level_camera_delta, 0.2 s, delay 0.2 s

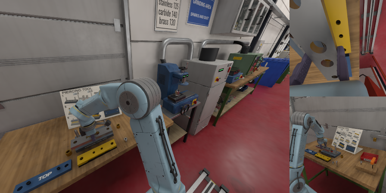R -283 459 359, 0 100 0, 55 1 -83, 54. Base. Camera 585, 0 48 88, 100 0 0

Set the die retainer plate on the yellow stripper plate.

R518568473501500500490
